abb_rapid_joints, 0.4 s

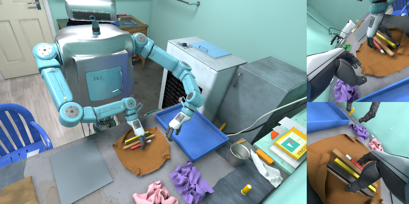R joints 65 2 -98 94 21 -89 99, 418 67 17, 1 0 -100, 100 -1 1, 79, tips 15 1 126, 21 94 126, 4 97 126. L joints 64 44 -59 82 95 -65 -57, 539 202 113, 9 -2 -100, -17 99 -4, 40, tips 15 -20 125, 21 -74 125, 4 -75 125. Torso joints 318. Base. Camera 945 -253 814, -62 46 -64, 53 84 9
T_ROB_R: MoveAbsJ [65.3,2.2,-98.5,94.4,20.6,-89.2,99.3], vmax, fine, tool0;
T_ROB_R: g_MoveTo 79.3;
T_ROB_R: Set_thumb [15.1,1.1,125.6];
T_ROB_R: Set_index [21.1,94.2,126.1];
T_ROB_R: Set_middle [3.9,96.6,125.6];
T_ROB_L: MoveAbsJ [63.9,44.2,-59.4,82.1,95.0,-65.0,-56.7], vmax, fine, tool0;
T_ROB_L: g_MoveTo 39.6;
T_ROB_L: Set_thumb [15.1,-19.8,124.5];
T_ROB_L: Set_index [21.4,-74.1,125.2];
T_ROB_L: Set_middle [3.7,-74.6,125.5];
Set_torso [317.6];
Set_base [0.0,0.0,0.0];

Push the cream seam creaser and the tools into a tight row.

T_ROB_R: MoveAbsJ [65.5,2.3,-98.2,93.8,20.7,-88.7,98.8], vmax, fine, tool0;
T_ROB_R: g_MoveTo 74.3;
T_ROB_R: Set_thumb [15.1,3.8,124.8];
T_ROB_R: Set_index [21.1,92.9,125.6];
T_ROB_R: Set_middle [3.9,94.7,125.6];
T_ROB_L: g_MoveTo 39.4;
T_ROB_L: Set_thumb [15.2,-19.6,124.5];
T_ROB_L: Set_index [21.4,-74.2,125.1];
T_ROB_L: Set_middle [3.7,-74.6,125.4];
Set_base [-0.2,0.0,0.0];
